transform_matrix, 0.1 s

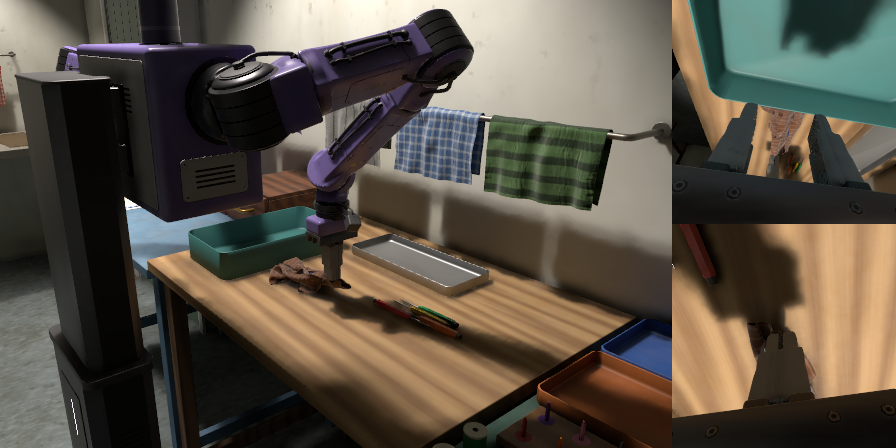R 332 -75 68, 0 0 -100, -100 1 0, 2. L 314 251 171, 0 -42 -91, 100 0 0, 49. Base. Camera -330 -939 536, 58 75 -32, 79 -62 -1
right matrix: -0.008 -1.000 -0.004 0.332 -1.000 0.008 0.003 -0.075 -0.003 0.004 -1.000 0.068; gripper: 0.002
left matrix: 0.005 1.000 0.002 0.314 0.908 -0.004 -0.419 0.251 -0.419 0.004 -0.908 0.171; gripper: 0.049
base: 0.000 0.000 0.000

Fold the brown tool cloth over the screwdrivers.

right matrix: -0.008 -1.000 -0.004 0.332 -1.000 0.008 0.002 -0.096 -0.002 0.004 -1.000 0.050; gripper: 0.004
left matrix: 0.006 1.000 0.002 0.314 0.908 -0.004 -0.419 0.251 -0.419 0.004 -0.908 0.171
